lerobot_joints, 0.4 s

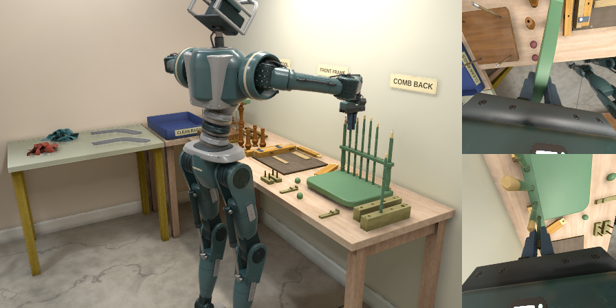R joints 76 43 -81 74 -99 87 136, 550 -293 265, -1 0 -100, -96 26 1, 8. L joints 82 74 -79 85 88 -93 -23, 453 485 344, 1 -1 -100, -56 -83 0, 19. Torso joints 501. Base. Camera -1093 -1319 765, 63 71 -31, 74 -67 -3
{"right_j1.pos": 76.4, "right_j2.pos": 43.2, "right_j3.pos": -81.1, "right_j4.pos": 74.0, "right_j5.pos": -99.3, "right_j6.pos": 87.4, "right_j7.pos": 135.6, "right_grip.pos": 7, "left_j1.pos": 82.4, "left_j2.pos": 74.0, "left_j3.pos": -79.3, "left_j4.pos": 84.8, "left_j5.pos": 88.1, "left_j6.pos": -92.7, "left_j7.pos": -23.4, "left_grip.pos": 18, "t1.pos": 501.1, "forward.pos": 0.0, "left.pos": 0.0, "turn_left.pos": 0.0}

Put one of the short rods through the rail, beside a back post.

{"right_j1.pos": 76.5, "right_j2.pos": 43.4, "right_j3.pos": -81.1, "right_j4.pos": 74.4, "right_j5.pos": -99.2, "right_j6.pos": 87.6, "right_j7.pos": 135.8, "right_grip.pos": 21, "left_j1.pos": 82.5, "left_j2.pos": 74.0, "left_j3.pos": -79.3, "left_j4.pos": 84.8, "left_j5.pos": 88.1, "left_j6.pos": -92.8, "left_j7.pos": -23.4, "left_grip.pos": 0, "t1.pos": 501.2, "forward.pos": 0.0, "left.pos": -0.1, "turn_left.pos": 0.0}
